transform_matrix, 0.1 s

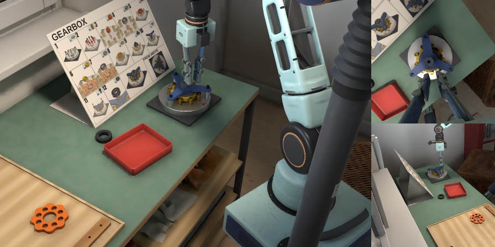R 544 -109 126, 0 1 -100, -14 -99 -1, 19. Base. Camera -346 660 903, 59 -50 -63, -62 -78 4
matrix: 0.990 -0.139 0.003 0.544 -0.139 -0.990 0.010 -0.109 0.002 -0.010 -1.000 0.126; gripper: 0.019
base: 0.000 0.000 0.000

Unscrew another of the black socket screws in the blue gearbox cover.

matrix: 0.824 -0.567 0.000 0.547 -0.567 -0.824 0.002 -0.096 -0.001 -0.002 -1.000 0.126
